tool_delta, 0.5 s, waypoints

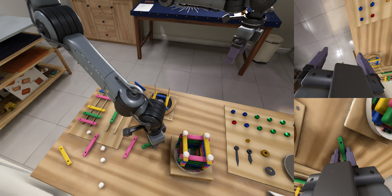R 5 543 225, 0 100 0, 41 0 -91, 23. L 364 336 515, 0 100 0, -71 0 -70, 94. Base. Camera 556, -3 76 65, 100 3 0

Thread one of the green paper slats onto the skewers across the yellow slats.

R502498492500500501487 L500500500 B500500500
